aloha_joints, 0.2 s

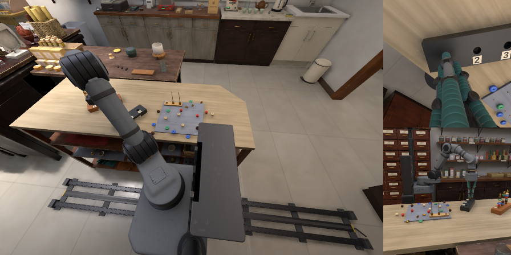R joints 47 -6 25 98 -18 67 -60, 442 -360 69, 1 0 -100, 0 -100 0, 15. Torso joints 677. Camera -53 96 661, 6 -59 -81, -100 -10 0
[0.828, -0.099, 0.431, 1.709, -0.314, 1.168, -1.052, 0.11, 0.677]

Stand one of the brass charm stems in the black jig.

[0.828, -0.097, 0.439, 1.719, -0.306, 1.145, -1.047, 0.06, 0.677]
